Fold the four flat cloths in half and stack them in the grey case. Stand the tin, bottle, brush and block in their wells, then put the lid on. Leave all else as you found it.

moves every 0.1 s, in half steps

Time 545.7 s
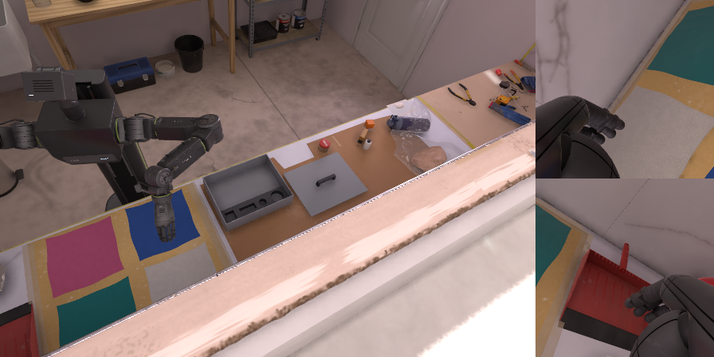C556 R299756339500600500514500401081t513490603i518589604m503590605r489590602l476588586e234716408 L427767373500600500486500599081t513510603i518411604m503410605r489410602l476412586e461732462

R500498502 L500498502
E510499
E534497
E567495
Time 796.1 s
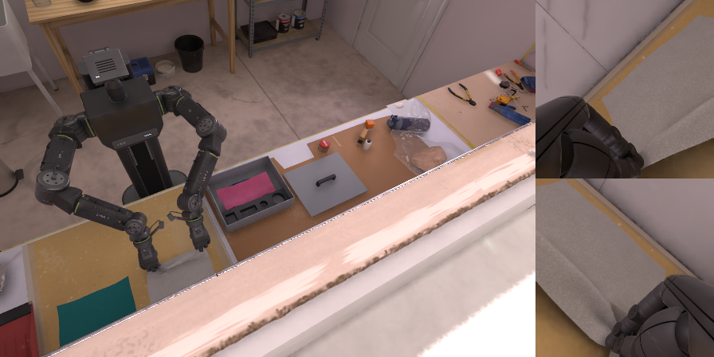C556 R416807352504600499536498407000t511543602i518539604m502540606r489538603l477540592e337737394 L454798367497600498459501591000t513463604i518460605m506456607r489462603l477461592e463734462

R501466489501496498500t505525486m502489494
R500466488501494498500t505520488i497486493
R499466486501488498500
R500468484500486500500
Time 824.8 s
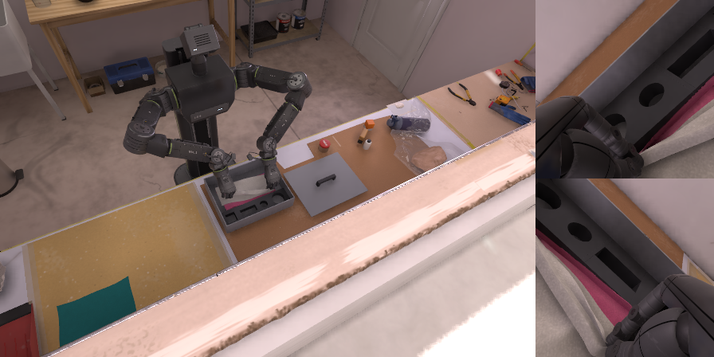C556 R482801431503600501550500414000t513532605i518540605m503539605r490538602l477539592e401724441 L524801442497600498459500591000t513463604i518460605m506456607r489462603l477461592e551726525

hold
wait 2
R498498503503500499500t503529486i497486493m501494496r499502500l499502500 L498498503t503477487i497513493m498511493r500498500l500498500
Rt501513494i499499499m500505499r499510501l498508501 Lt501492495i499500499m498501496r500493500l498490501
R498498503t500494498i500514501m500514500r499520502l498516501 L497498505t500512500i499486501m498489498r499485500l498481501
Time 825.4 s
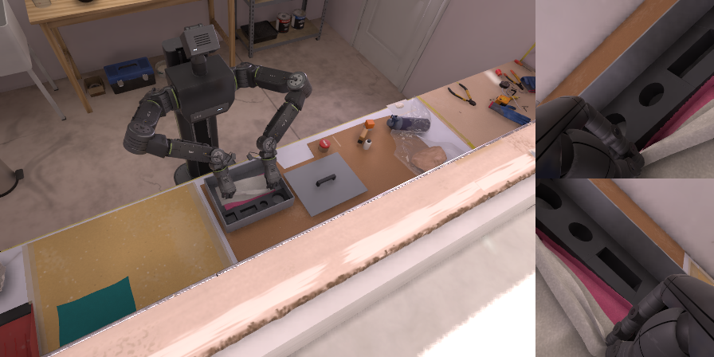C556 R482802431503600502550500413000t512533605i519542605m502540605r489542602l476542592e401725441 L524801443497600498459500591000t513462603i519459605m505455607r489459602l476457592e551726525

R495498504t500486499i500518500m500518500r499518500l500517500 Lt500519501i499483501m498486499r500481500l500482500
Rt500482501i499517499m501517500r501511499 Lt501521501i500483500m499486499l501490499
R497498505t500489501i499509500m501509500l501507499 L497498505t500511501i499490500m499493500l501494499
Rt500497500i499502500m501503500l501504500 Lt500503501i499496500l501497500
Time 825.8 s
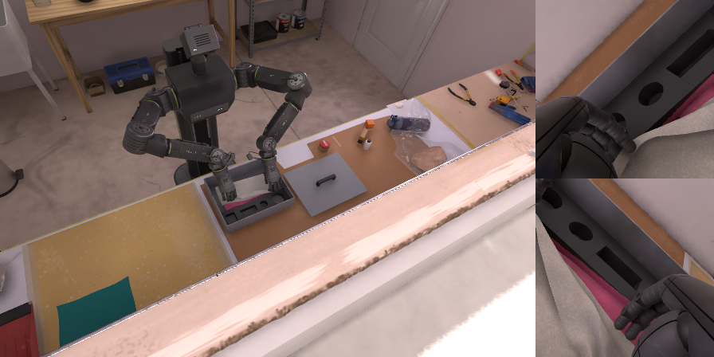C556 R482801431503600502550501414027t512520604i518560605m503559605r489559602l476558592e400725441 L523801443497600498459500591027t513481604i518442605m504441605r489442602l476441592e551726525

Rl501503500 Lt500499500l501498500
R499500506 L498500503t500499500i500501500
L497500505
hold
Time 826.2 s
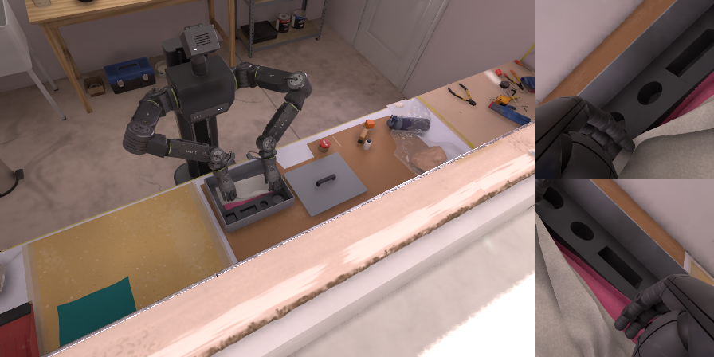C556 R482802432503600502550500414029t513519604i517560605m504560605r490560602l477562592e400725441 L523801443497600498459500591029t513481604i517440606m503440605r489440602l477438592e551726525

R498498503
hold
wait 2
R499492502 L499494502
R501486503 L499490502
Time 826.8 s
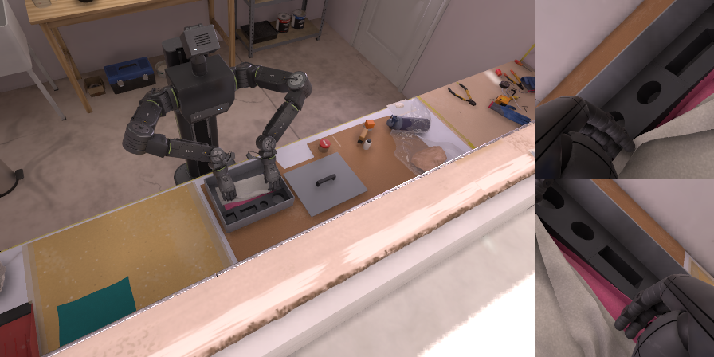C556 R481801432503600502550501414029t513519604i517560605m504560605r490560602l477562592e400724441 L523801444497600498459500591029t513481605i517441606m503440605r489440602l477438592e551726525

R500476504 L499484502
R500470504t500502500i500498500m500498500r500499500l500498500 L498480503
R499472506499500502500t501507499i500496499 L498474503
R499478506499502502500t500501500i500498500r500497500 L500470504
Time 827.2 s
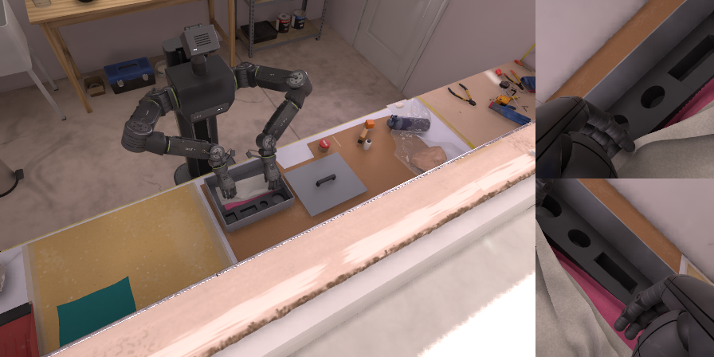C556 R482797432503600502550500414025t513521604i517558605m504559605r490559602l477561592e399722441 L523798444497600498459500591029t513481605i517441606m503440605r489440602l477438592e551724526

R499482509500508500500t500503500i500498500l500498500 L500466504
R502486513500512500500t501510498i500494499m500497499r500497500l500496500 L501464505e498480511
R504490516502518501500t500502500i500498500m500496500 L503462506e497478512
R504492516502522501500t500504499i500497500m500498500r500497500l500496500e531488506 L507464508e501480514
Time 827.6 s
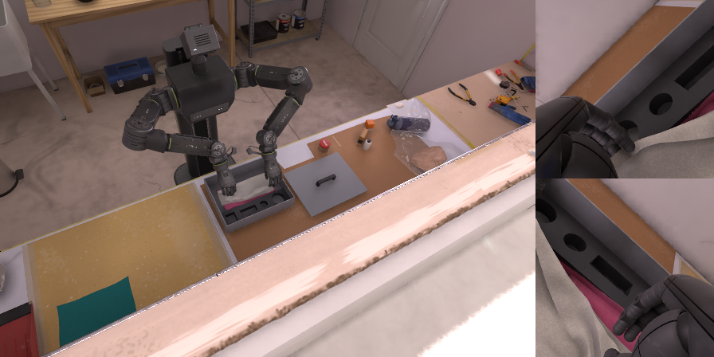C556 R482795433503600502546501411015t514528603i517554605m504557605r490556602l477558592e401721442 L523793444497600498459500591029t513481605i517441606m503440605r489440602l477438592e551721528

R505492519503526502500t499497502i500500501 L512464511e505484519
R507494520503528502500t499500501i500497500m500496500r500496500l500497500 L515466513e508486523
R506494522504530500500t499501501 L519466515
R506496522503530499500t500503500i500496500m500496500r500496500l500497500 L521470516
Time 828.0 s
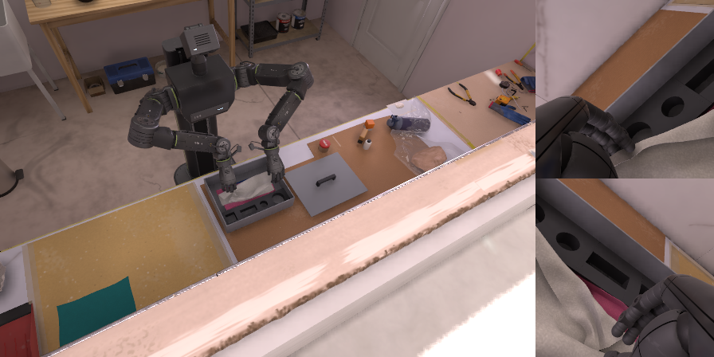C556 R483794437503600504531503405012t513527604i517551605m504552605r490552602l477553592e406719443 L526787446497600498459500591029t513481605i517441606m503440605r489440602l477438592e552719532

R504498521503528499500t500503499i500499500m499500500r500498500e539484513 L520472516
R502498520502528501500t501511496i500494498m500498499r500498500l500497500e542472520 L522474517
R502500520503528502500t500501500i500499500m500499500e547462527 L522476517
R503502523503528502500t501505499i500497499m500498500r500498500l500498500e547466527 L524478518
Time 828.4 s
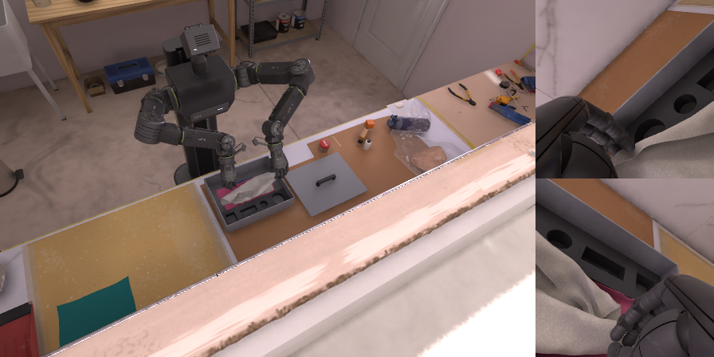C556 R484794440503600505517504401003t513534602i517547604m503551604r490549602l477551592e412715446 L529783448497600498459500591029t513481605i517441606m503440605r489440602l477438592e554717536

R503504523503528502500t500495502i500501501e544476523 L524478518
R502506520502526501500t500500502i500497501m500496501r500496500l500496500e541482521 L526480519
R502510517502522501500t499501502r500495500l500494500e535490516 L526482519
R499512513502516501500t500504500i500495500m500495500r500495500 L526484519
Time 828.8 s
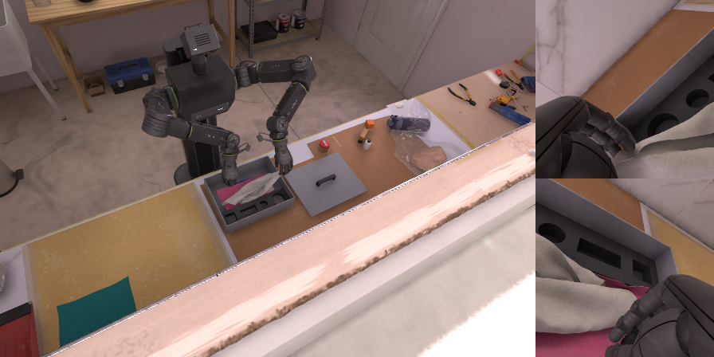C556 R485795443504600506500506400002t513532605i517546606m503547606r490545603l476546592e419711449 L534780451497600498459500591029t513481605i517441606m503440605r489440602l477438592e556717541

R498518511t500505498m500498499 L524486518
R499522506t501512495i500493497m500496498 L521490516
R500524504500502500500t502521491i499488495m500494498 L515492513
R498522503t503521490i499487494m501494497 L510494510
